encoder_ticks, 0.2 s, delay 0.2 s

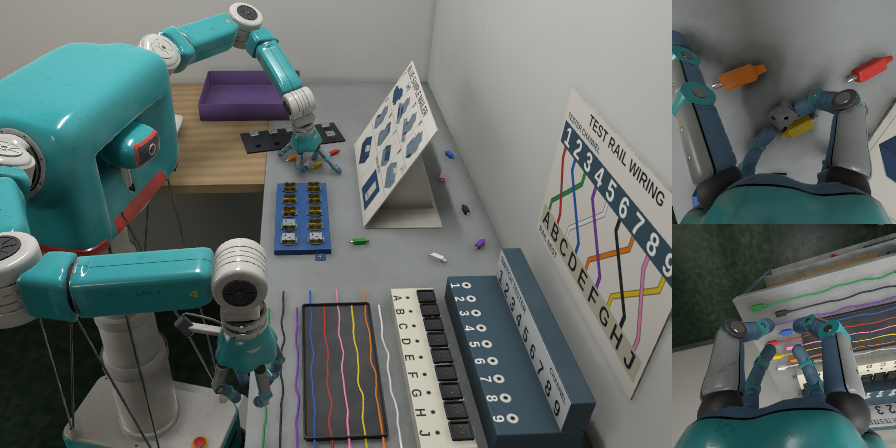R joints 73 71 -65 74 94 -92 -28, 523 -451 167, -1 0 -100, 68 73 0, 33, tips 0 -23 123, 22 0 123, 0 23 123, -23 0 123. L joints 50 86 -74 117 -113 71 125, 367 461 4, 6 23 -97, 24 94 23, 33, tips 0 24 111, 97 0 108, 0 -23 110, -93 0 112. Torso joints 496. Base. Camera 761 -992 870, -17 80 -58, 97 22 2
2883,2857,1304,2895,3119,1001,1731,33,0,-23,123,22,0,123,0,23,123,-23,0,123,2619,3025,1202,3377,761,2857,3470,33,0,24,111,97,0,108,0,-23,110,-93,0,112,496,0,0,2048

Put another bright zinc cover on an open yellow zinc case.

2883,2856,1304,2895,3118,1000,1732,33,0,-23,123,22,0,123,0,23,123,-22,0,123,2615,3024,1200,3372,758,2852,3468,26,0,19,111,97,0,109,0,-20,111,-96,0,109,496,0,0,2048
